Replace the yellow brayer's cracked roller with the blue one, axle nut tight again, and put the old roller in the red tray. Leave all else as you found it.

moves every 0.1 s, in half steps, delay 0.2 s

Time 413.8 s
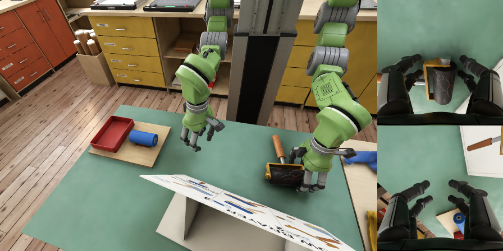C547 R500623348500600500431500428032t518473647i518521646m482521646r482479646e517578421 L579641324500600500488500401075t518546647i518455647m482454647r482548647e607586395

Ri500513504m500513504r500487504
Rt500498501
hold
R501498504
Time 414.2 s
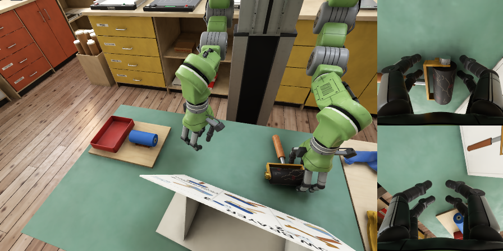C547 R500623348500600500431500428030t518476647i518522646m482522646r482478646e517578421 L579641324500600500488500401075t518546647i518455647m482454647r482546647e607586395

hold
hold
hold
Lt500495500i500505500m500505500r500495500
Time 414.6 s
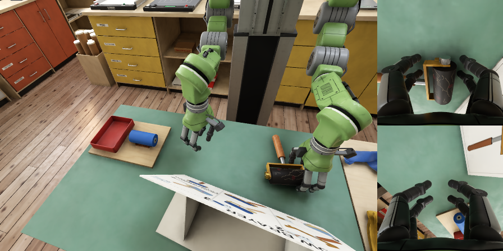C547 R500623348500600500431500428032t518476646i518524647m482524647r482476647e517578422 L579641324500600500488500401075t518546647i518455647m482454647r482546647e607586395

R500498502 L502498500
Li500505500m500505500r500495500
L500498500t500495500i500505500m500505500r500495500
Li500505500m500505500r500495500
Lt500495500i500505500m500501500r500495500
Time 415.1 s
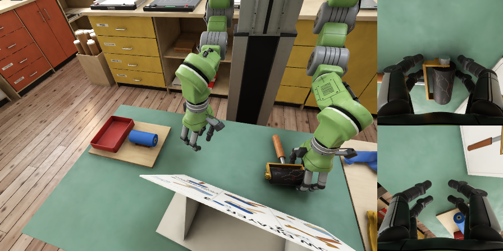C547 R500622348500600500431500428032t518476646i518524647m482524647r482476647e517578422 L579641323500600500488500401065t518541647i518460647m482459647r482541647e607586395

Lt500495500i500505500m500499500r500499500
Lt500495500i500505500m500499500
Lt500495500i500505500
Lt500495500i500505500
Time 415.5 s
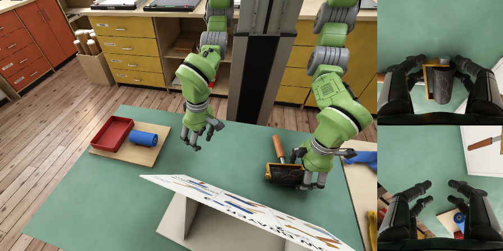C547 R500622348500600500431500428032t518476646i518524647m482524647r482476647e517578422 L579641323500600500488500401053t518535647i518465647m482458647r482539647e607586395

Lt500494500i500505500
Lt500494500i500505500
L500496502t500494500i500505500
Lt500494500i500505500
